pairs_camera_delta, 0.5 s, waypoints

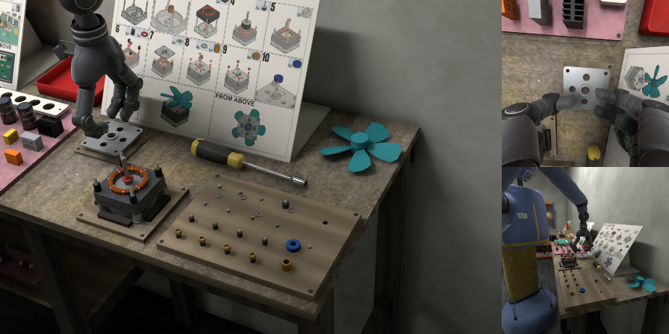R -258 -80 1321, 7 79 61, 46 -57 68, 28, tips 0 -26 158, 15 24 160, -15 24 160. Camera 766, -7 -78 -62

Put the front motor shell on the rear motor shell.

position x=-5 y=+6 z=+7 rotation rx=+0.1 ry=+0.4 rz=+0.4 grip=-1 thumb thumb_x=+0 thumb_y=+0 thumb_z=+0 index index_x=+0 index_y=+0 index_z=+0 middle middle_x=+0 middle_y=+0 middle_z=+0
